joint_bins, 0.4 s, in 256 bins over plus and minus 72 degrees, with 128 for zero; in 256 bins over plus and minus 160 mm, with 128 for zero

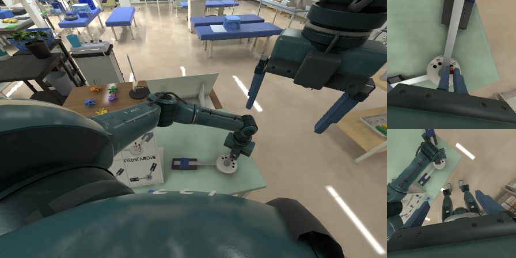R joints 109 14 -77 101 -68 103 -89, 352 4 465, 0 0 -100, 0 -100 0, 110. L joints 64 15 -93 69 69 -73 58, 492 64 58, -1 1 -100, 1 -100 -1, 11. Torso joints 482. Base. Head 31 49. Camera 96 41 647, 56 34 -75, 52 -85 0

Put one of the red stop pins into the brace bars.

128 128 128 128 128 128 128 255 125 127 128 124 127 131 126 1 128 128 128 128 128 128
